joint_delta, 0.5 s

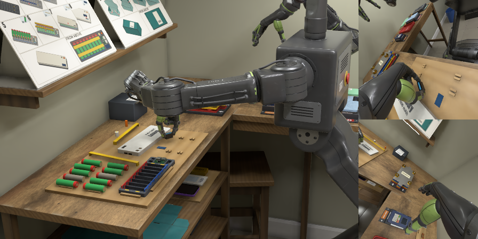R joints -40 76 92 136 98 -103 33, 268 -382 266, 0 0 -100, 100 0 0, 96, tips 15 -12 123, 21 106 124, 4 106 125, -13 107 122, -28 104 102. L joints 84 31 -92 77 123 -74 -81, 476 78 45, 1 -2 -100, 49 87 -1, 12, tips 15 -27 124, 16 -65 126, 7 -44 69, -10 -40 61, -21 -39 55. Torso joints 346. Base. Camera -307 1585 721, 41 -84 -35, -90 -43 -3

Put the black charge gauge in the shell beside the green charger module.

R499498499500498501497500 L476884493854430752615488t501488497i501510498m500500495r500499496l499499496
